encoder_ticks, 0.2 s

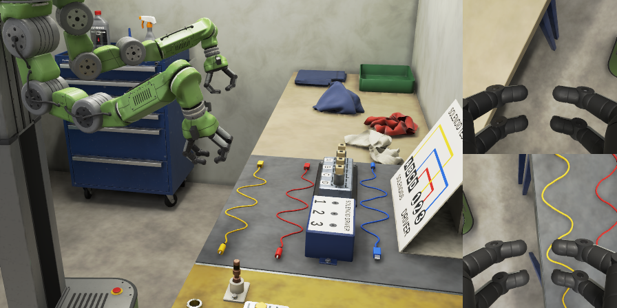R joints 24 8 59 53 72 -140 52, 581 -336 136, 27 20 -94, 94 -27 21, 24, tips 18 -20 131, 18 20 130, -18 20 130, -18 -20 130. L joints 27 6 83 18 59 -120 32, 584 368 134, 27 -21 -94, -94 -27 -21, 24, tips 18 20 131, 18 -20 130, -18 -20 130, -18 19 130. Torso joints 749. Base. Camera 670 -1670 682, -3 93 -37, 100 2 -1
2318,2136,2718,2651,2869,455,2638,24,18,-20,131,18,20,130,-18,20,130,-18,-20,130,2355,2118,2988,2252,2723,678,2412,24,18,20,131,18,-20,130,-18,-20,130,-18,19,130,749,0,0,2048

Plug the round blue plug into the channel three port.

2318,2147,2708,2646,2865,460,2633,24,18,-20,130,18,20,130,-18,20,130,-18,-20,130,2351,2127,2980,2249,2719,681,2413,24,18,20,131,18,-20,130,-18,-20,130,-18,19,130,749,15,-8,2044
